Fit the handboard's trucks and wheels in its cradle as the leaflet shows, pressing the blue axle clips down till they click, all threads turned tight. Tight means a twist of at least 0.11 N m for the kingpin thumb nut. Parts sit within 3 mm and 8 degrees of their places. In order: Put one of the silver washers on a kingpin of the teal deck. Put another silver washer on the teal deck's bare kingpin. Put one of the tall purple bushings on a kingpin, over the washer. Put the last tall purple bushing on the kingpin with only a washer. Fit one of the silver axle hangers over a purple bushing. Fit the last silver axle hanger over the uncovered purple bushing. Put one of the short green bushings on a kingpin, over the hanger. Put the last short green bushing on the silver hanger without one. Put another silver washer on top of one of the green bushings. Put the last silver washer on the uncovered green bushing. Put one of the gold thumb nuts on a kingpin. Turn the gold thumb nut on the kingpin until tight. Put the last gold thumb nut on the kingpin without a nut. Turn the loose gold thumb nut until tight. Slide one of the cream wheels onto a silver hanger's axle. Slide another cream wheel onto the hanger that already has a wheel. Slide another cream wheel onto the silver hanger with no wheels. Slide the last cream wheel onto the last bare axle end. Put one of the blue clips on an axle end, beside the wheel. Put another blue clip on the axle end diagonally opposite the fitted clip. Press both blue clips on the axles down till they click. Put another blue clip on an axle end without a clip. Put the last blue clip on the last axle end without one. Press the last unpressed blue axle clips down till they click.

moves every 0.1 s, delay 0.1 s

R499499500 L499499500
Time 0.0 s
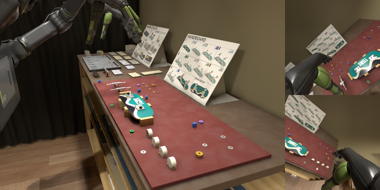C522 R483524400499600501597501525096t515488623i521606624m504606625r487607622l472604602e434516334 L472534502500600499403499474096t515512623i521394624m504394625r487393622l472396602e400521543

B504499501
B514498505
B526496510
B538494514
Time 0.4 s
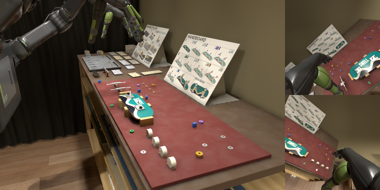C522 R490523403500600501596500527096t515488623i521606624m504606625r487607622l472604602e441516336 L477533505500600499404500473096t515512623i521394624m504394625r487393622l472396602e404521544

B546492516
B550491517
B550492518
B546493517
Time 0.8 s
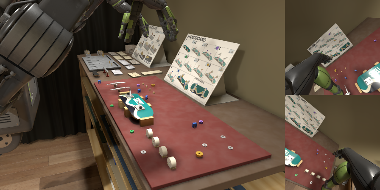C522 R512524411499600501595501531096t515488623i521606624m504606625r487607622l472604602e467516342 L495534512499600499405499468096t515512623i521394624m504394625r487393622l472396602e419521548

B538494514
B526495509
B512498504
hold
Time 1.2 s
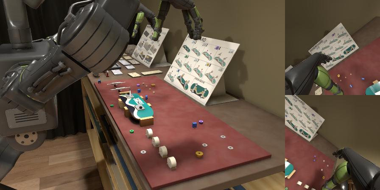C522 R525524417499600501594501534096t515488623i521606624m504606625r487607622l472604602e481516346 L505534518499600499406499465096t515512623i521394624m504394625r487393622l472396602e427521551

hold
hold
hold
hold
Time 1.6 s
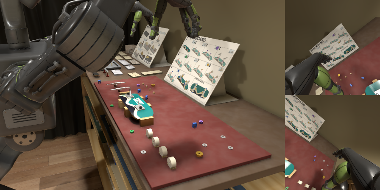C522 R523523416499600501594500534096t515488623i521606624m504606625r487607622l472604602e481516346 L503533517500600499406500465096t515512623i521394624m504394625r487393622l472396602e427521551

hold
hold
hold
R497498500
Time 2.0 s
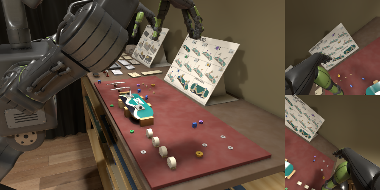C522 R524523416499600501594501534096t515488623i521606624m504606625r487607622l472604602e481516346 L503534517500600499406499465096t515512623i521394624m504394625r487393622l472396602e428521551

hold
R500496500 L500497500
R500490500e500491501 L500490500e501491499
R499481500e500482501 L499481500e500482500
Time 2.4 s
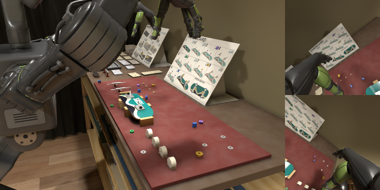C522 R524522416499600501594501534096t515488623i521606624m504606625r487607622l472604602e481514347 L504532517499600499406499465096t515512623i521394624m504394625r487393622l472396602e428520551

R498474500e500477501 L498474500e500477499
R498476500e501478501 L498476500e501479499
R498476501e501478501 L498476500e501479500
R499478501e501478501 L499478500e500479500
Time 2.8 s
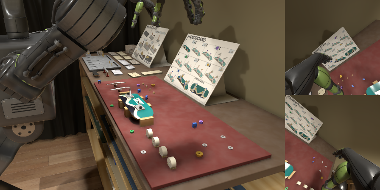C522 R524510417499600501594501534096t515488623i521606624m504606625r487607622l472604602e481505347 L503520517500600499406499466096t515512623i521394624m504394625r487393622l472396602e428510551

R499478500e500479500 L499478501e500479500
R498481500e500481499 L498481500e500481501
R498486500e500484498 L498487500e499484502
hold
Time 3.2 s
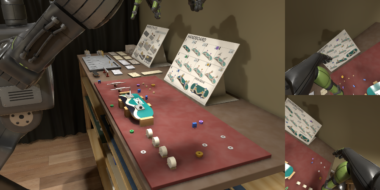C522 R524504417499600501594501534096t515488623i521606624m504606625r487607622l472604602e481496347 L503514517500600499406499465096t515512623i521394624m504394625r487393622l472396602e428502551

hold
hold
hold
hold
hold
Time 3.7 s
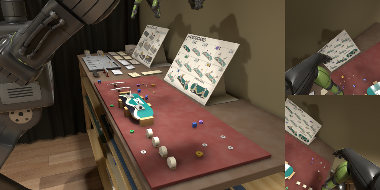C522 R524504417499600501594501534096t515488623i521606624m504606625r487607622l472604602e481496346 L503514517500600499406499465096t515512623i521394624m504394625r487393622l472396602e427501551

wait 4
L498498500
L497498500
hold
hold
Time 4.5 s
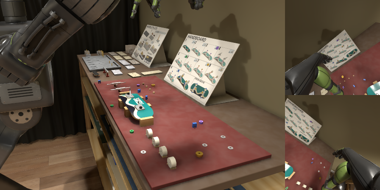C522 R524504417499600501594501534096t515488623i521606624m504606625r487607622l472604602e481496346 L503514517500600499406499465096t515512623i521394624m504394625r487393622l472396602e427501551

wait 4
Lm500501500
Li498500500m500515500r500508501l500501501
Li496500500m500547485r500538496l502520507
Li495500500m501555465r502563471l505552498
Lm502541453r502553451l507562471
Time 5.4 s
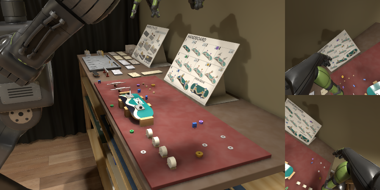C522 R524504417499600501594501534096t515488623i521606624m504606625r487607622l472604602e481496346 L503514517500600499406499465076t515512623i517395624m505448600r488448605l475436607e427501551

Li498500500m502517465r502525452l505540452
Lr501504474l502513464
Ll500500483
Lr500500498
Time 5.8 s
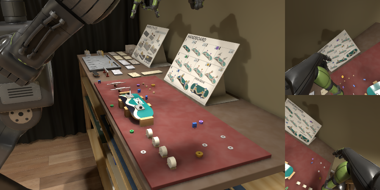C522 R524504417499600501594501534096t515488623i521606624m504606625r487607622l472604602e481496346 L503514517500600499406499465071t515512623i515395624m506457575r490460568l478462563e427501551

Rm500499500 Lr500500498l500499497
Ri498500500m500485500r500492501l500499501
Ri496500500m500453485r500462496l502480507
Ri495500500m501445465r502437471l505448498
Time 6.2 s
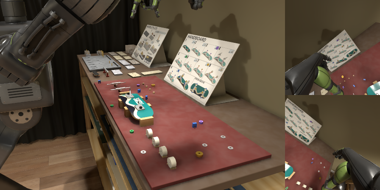C522 R524504417499600501594501534092t515488623i519606624m504585623r487592623l472599605e481496346 L503514517500600499406499465071t515512623i515394624m506457575r490460566l478461560e427501551

Rm502459453r502447450l507438471
Ri498500500m502483465r502475452l505460452
Rr501496474l502487464
Rl500500483
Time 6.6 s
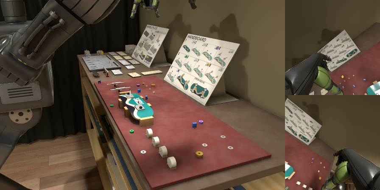C522 R524504417499600501594501534071t515488623i516605624m506544576r490540569l479538565e481496346 L503514517500600499406499465071t515512623i515394624m506457575r490460566l478461560e427501551

Rr500500498
R498500500t500511501i500489501r500500498l500501497 Lt500489501i500511501
R498501500 L499501500t500488501
R499501500t500513500i500487499 Lt500487500i500513499
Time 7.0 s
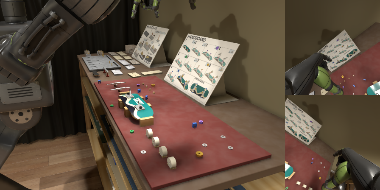C522 R524504417499600501594501534056t515498624i515595625m506543575r490540566l478539560e481496346 L503514517500600499406499465055t515502624i515405625m506457575r490460566l478461560e427501551

Rt500510496i500487489 Lt500490496i500513488
R499500500t500512490i500485483 Lt500489490i500515483
Rt501512483i501489485 Lt501488484i501511486
Rt501510486i501490493 Lt500490486i501510493
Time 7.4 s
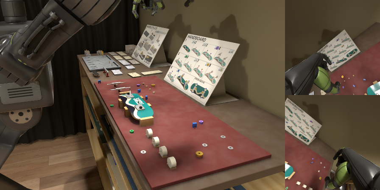C522 R524505417499600501594501534031t516514611i516577608m506543575r490540566l478539560e481496346 L503514517500600499406499465031t516486612i516423608m506457575r490460566l478461560e427502551

Rt501511492i501490499 Lt501488492i501510499
R498498500t501510498i501495500 Lt501490497i501505500
R497498500t500505500i501495500 Lt501495499i501505500
Rt500501500
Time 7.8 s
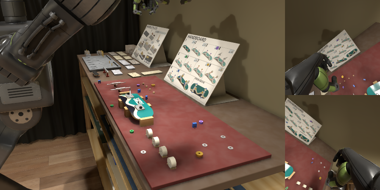C522 R524504417499600501594501534017t517524607i517569608m506543575r490540566l478539560e481496346 L503514517500600499406499465017t517476606i517431608m506457575r490460566l478461560e427501551

R498498500
Rt500503500 Lt500499500i500501500
Lt500498500
Rt500503499i500497499m500500499l501500499 Lt500497500
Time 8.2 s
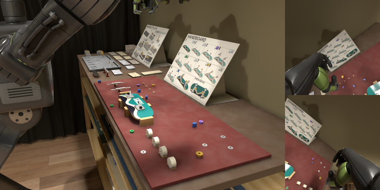C522 R524504417499600501594501534014t517525607i518567608m506543575r490540566l478539560e481496346 L503514517500600499406499465015t517475606i518433608m506457575r490460566l478461560e427501551

Ri500499500l501500500 Lt500500499i500502499m500500499
R498500501501500500500t500502499i500497499l501500499 Lt501498500i499500500
R498501502502500502500t501501500i500501500l500500501 Lt500498500i500502499l501500499
R497503504504500504500 Lt500496499i500504498m500500497r500500497l501500497
R496504506507500506500 Lt500499500i500499500m500500501r500499500l501500500
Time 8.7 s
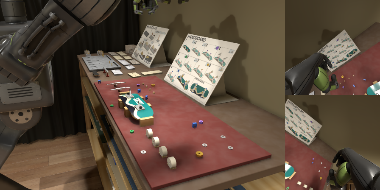C522 R523505417497600503594502534011t517528606i518565607m506543574r490540566l479539560e481497346 L503514517500600499406499465012t517473606i517435607m506457574r490460566l479461559e427501551

R494505508510501509500 Lr500500501l500500501
R492506509513501511500 Lt500501501
R491507511515502513500
R490505512517502516500
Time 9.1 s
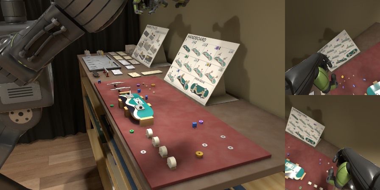C522 R520508422481596522594511534012t518528606i518566607m506543574r490540566l479539560e482501344 L503514517500600499406499465012t517472606i517433607m506457575r490460566l479461559e427501551

R489503513519503518500
R489500512521504521500
R489496512522505524500
R489492510524506528500
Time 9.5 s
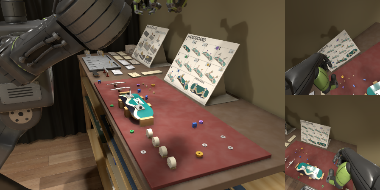C522 R515508428459579546590527534012t518528606i518566607m506543574r490540566l479539560e483508341 L503514517500600499406499465012t517472606i517433607m506457575r490460566l479461559e427501551

R491487508525508531500
R494482504526509533500
R498476499527509536500
R503472493527509539500
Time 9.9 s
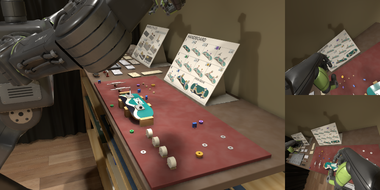C522 R512498431439523576572556541012t518528606i518566607m506543574r490540566l479539560e482517336 L503514517500600499406499465012t517472606i517433607m506457575r490460566l479461559e427501551

R510468487527510542500
R517466480528510545500
R524466472529509548500
R530467465529508549500
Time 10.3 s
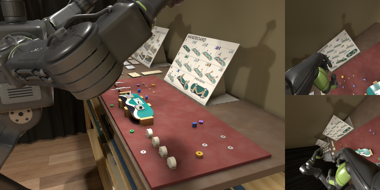C522 R520482423460454579534572560012t518528606i518566608m506543574r490540566l479539560e478525330 L503514517500600499406499465012t517472606i517433607m506457575r490460566l479461559e427501551

R535469460529507552500
R538471458530505555500
R537474464531502556500
R530476479529498555500
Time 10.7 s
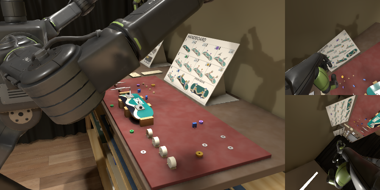C522 R540468404522416549488548587012t518528606i518566608m506543574r490540566l479539560e472529324 L503514517500600499406499465012t517472606i517433607m506457575r490460566l479461559e427502551

R515478503524494549500e497492499
R499479524517492540500e500483502 L498500502
R488480533512492533500
R485485532511493531500
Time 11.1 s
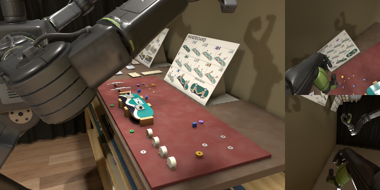C522 R545462408564431533463509592012t518528606i518566607m506543574r490540566l479539560e472524325 L503515517500600499406499465012t517472606i517433607m506457575r490460566l479461560e427502552

R490492524513496533500
R502500511516500537500
R517509498518504538500
R528519488518508539500
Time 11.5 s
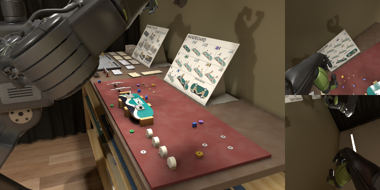C522 R545461415591466524465470589012t518528606i518566608m506543574r490540566l479539560e472517327 L503514517500600499406499465012t517472606i517433607m506457575r490460566l479461560e427502551

R534528480518511539500
R535535476517513539500e506501504
R533542475515513538500e508501506
R527547477512513537500e508502506
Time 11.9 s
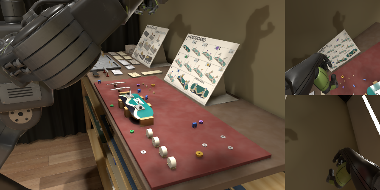C522 R562480405597525504513437577012t518528606i518566608m506543574r490540566l479539560e474517328 L503514517500600499406499465012t517472606i517433607m506457575r490460566l479461559e427502551

R520549479510512537500e509502507
R511549483508510535500e509502507
R503548487506509533500e509502507
R497546490505507532500e509503507
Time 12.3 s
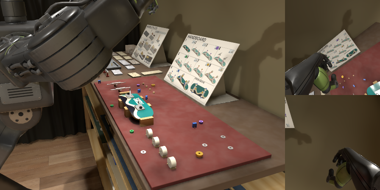C522 R567504397571571497556447564012t518528606i518566608m506543574r490540566l479539560e478518331 L503514517500600499406499465012t517472606i517433607m506457575r490460566l479461560e427501552

R492541493504505530500e509504507
R488536496503503528500e508503507
R485531498502501526500e508503507
R483526499501500523500
